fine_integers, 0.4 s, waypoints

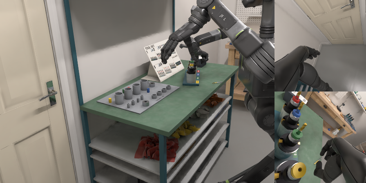R 215 -587 143, -15 -4 -99, -65 -75 12, 8, tips 18 31 106, 18 63 108, 7 43 74, -10 40 66, -22 39 60. L 406 291 423, 0 0 -100, -97 -25 0, 96, tips 15 12 123, 21 -106 124, 4 -106 125, -13 -107 122, -28 -104 102. Base. Camera 437 1245 668, 13 -92 -37, -99 -12 -5
21484,-58731,14337,28573,-10654,-1898,767,1760,3065,10635,1794,6342,10794,658,4323,7415,-976,3998,6609,-2154,3859,5993,40563,29141,42305,-24775,19256,4,9600,1505,1199,12309,2110,-10567,12423,397,-10620,12530,-1255,-10690,12154,-2814,-10437,10222,0,0,0

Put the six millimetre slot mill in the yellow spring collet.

18930,-58988,12458,25809,-17037,-1649,787,1761,3125,10583,1790,6341,10786,657,4327,7429,-979,3988,6606,-2135,3862,6003,40551,29151,42266,-24779,19251,4,9600,1502,1198,12309,2111,-10564,12424,396,-10618,12530,-1256,-10691,12154,-2815,-10435,10223,-3,-5,0
